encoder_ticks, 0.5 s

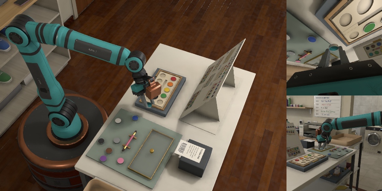R joints -37 -14 115 -20 57 46, 527 266 82, 47 -1 -89, 2 100 0, 28. Camera 1304 -408 1328, -51 41 -76, 63 78 0
1631,1893,3361,1820,2701,2566,28

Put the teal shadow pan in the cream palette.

1559,1948,3328,1808,2713,2637,21
